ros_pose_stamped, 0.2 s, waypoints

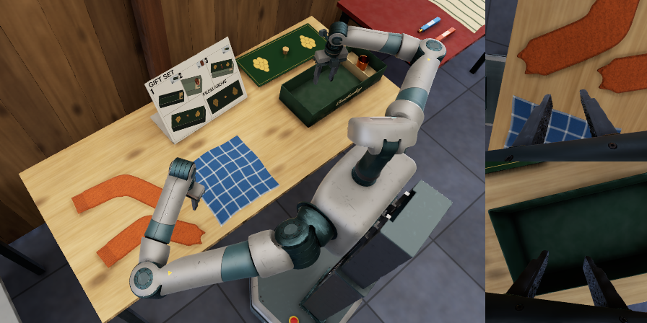R 481 -512 158, 0 -1 -100, -50 -87 1, 63. L 492 285 100, 1 1 -100, 96 29 1, 50. Base. Camera -7 598 1435, 31 -38 -87, -73 -69 4
right_pose: {position: {x: 0.4807, y: -0.5123, z: 0.1578}, orientation: {x: 0.966, y: -0.257, z: 0.003, w: 0.007}}
right_gripper: {position: 0.0626}
left_pose: {position: {x: 0.4917, y: 0.2854, z: 0.1002}, orientation: {x: 0.595, y: 0.804, z: 0.007, w: 0.001}}
left_gripper: {position: 0.0498}
base: {forward: 0.0000, left: 0.0000, turn_left: 0.000}

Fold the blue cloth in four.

right_pose: {position: {x: 0.4893, y: -0.4228, z: 0.1575}, orientation: {x: 0.997, y: -0.081, z: 0.002, w: 0.000}}
right_gripper: {position: 0.0595}
left_pose: {position: {x: 0.5040, y: 0.1968, z: 0.0984}, orientation: {x: 0.707, y: 0.707, z: 0.002, w: 0.000}}
left_gripper: {position: 0.0449}
base: {forward: 0.0001, left: 0.0001, turn_left: 0.000}
